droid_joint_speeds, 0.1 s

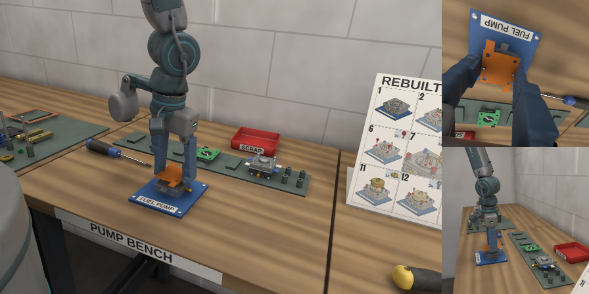R joints 21 35 128 18 20 -37, 419 -123 51, 0 11 -99, 3 99 11, 55. Torso joints 291. Base. Camera -52 -417 372, 85 30 -43, 36 -93 7

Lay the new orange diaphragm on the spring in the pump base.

[0.00, 0.07, -0.01, 0.06, -0.06, -0.06, 0.40, 0.000, 0.000, 0.000, 0.00]
